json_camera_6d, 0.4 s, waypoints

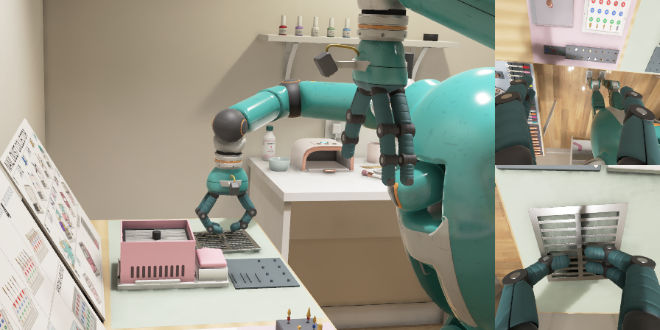R -48 146 1486, -4 97 22, -96 2 -27, 19, tips 0 -19 130, 12 17 131, -12 18 130. L 154 -7 851, -4 98 21, -25 -22 94, 126, tips 0 75 145, 12 -74 147, -12 -74 147. Base. Camera 481, 4 -98 -21
{"right": {"position": [-0.048, 0.146, 1.486], "rotation": [0.269, 0.224, -0.937, -0.962, 0.018, -0.272], "gripper": 0.019, "thumb": [0.000, -0.019, 0.130], "index": [0.012, 0.017, 0.131], "middle": [-0.012, 0.018, 0.130]}, "left": {"position": [0.154, -0.007, 0.851], "rotation": [-0.968, 0.011, -0.251, -0.247, -0.217, 0.944], "gripper": 0.126, "thumb": [0.000, 0.075, 0.145], "index": [0.012, -0.074, 0.147], "middle": [-0.012, -0.074, 0.147]}, "base": [0.000, 0.000, 0.000]}

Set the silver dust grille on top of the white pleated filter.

{"right": {"position": [-0.053, 0.151, 1.485], "rotation": [0.272, 0.225, -0.936, -0.961, 0.019, -0.275], "gripper": 0.020, "thumb": [0.000, -0.019, 0.130], "index": [0.012, 0.017, 0.131], "middle": [-0.012, 0.018, 0.130]}, "left": {"position": [0.154, -0.007, 0.851], "rotation": [-0.968, 0.011, -0.250, -0.247, -0.216, 0.945], "gripper": 0.126, "thumb": [0.000, 0.075, 0.145], "index": [0.012, -0.074, 0.147], "middle": [-0.012, -0.074, 0.147]}, "base": [0.000, 0.000, 0.000]}
